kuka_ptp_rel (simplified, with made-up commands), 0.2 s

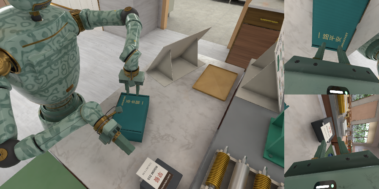R joints 60 40 -57 112 20 -92 10, 670 -241 135, 91 -22 -36, 35 -8 93, 37. L joints 116 15 -104 87 129 -95 22, 551 39 132, 0 1 -100, -97 -22 0, 38. Torso joints 178. Base. Camera 818 -480 702, -27 65 -71, 92 39 0

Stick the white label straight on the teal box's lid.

R: PTP_REL {A1 -1.19, A2 -0.74, A3 -3.37, A4 -6.17, A5 -10.14, A6 7.88, A7 2.71}
L: PTP_REL {A1 -0.08, A2 0.04, A3 -0.01, A4 0.00, A5 -0.09, A6 0.05, A7 -0.05}
